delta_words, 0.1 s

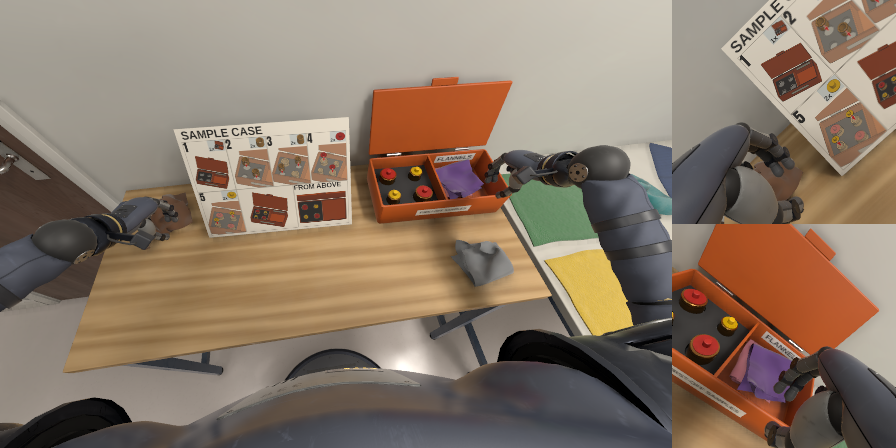R 396 501 423, -1 100 9, -14 -9 99, 30, tips 15 24 124, 24 69 125, 6 69 125, -10 40 66, -21 39 59. L -410 546 332, 0 99 17, -6 17 -98, 30, tips 15 -25 125, 24 -69 125, 6 -69 125, -10 -40 66, -21 -39 59. Base. Head -8 58. Camera 1525, 0 85 53, 100 0 0

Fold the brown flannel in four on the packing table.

R right 0 open 1t500500500i500500500m500500500r500500500l500500499 L left 2 down 14 away 6 tipaway 6 ccw 5t500500500i499501500m500501500r500500500l501500500 B500500500
